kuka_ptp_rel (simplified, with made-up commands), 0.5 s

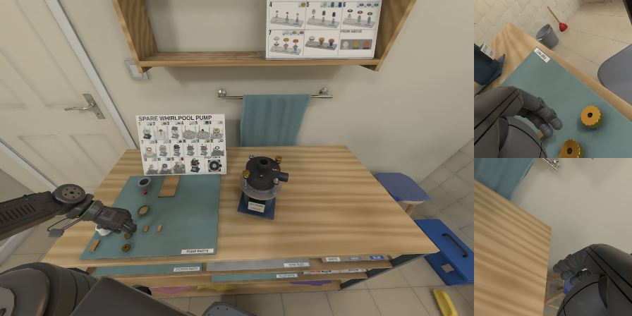R joints 26 105 -3 119 97 -71 29, 418 -384 383, 0 0 -100, 100 0 0, 81, tips 13 -10 103, 18 89 104, 3 90 105, -11 90 102, -24 88 86. L joints 92 111 -124 99 127 -62 -107, 238 480 47, 0 0 -100, -25 97 0, 35, tips 13 -16 105, 20 -63 105, 5 -63 105, -9 -34 56, -18 -33 50. Torso joints 718. Base. Head 18 42. Camera 131 26 615, 71 23 -67, 31 -95 0

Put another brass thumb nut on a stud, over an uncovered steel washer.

L: PTP_REL {A1 0.11, A2 -1.64, A3 -2.55, A4 -1.29, A5 1.16, A6 1.96, A7 -1.53}
L: GRIP(34.3)
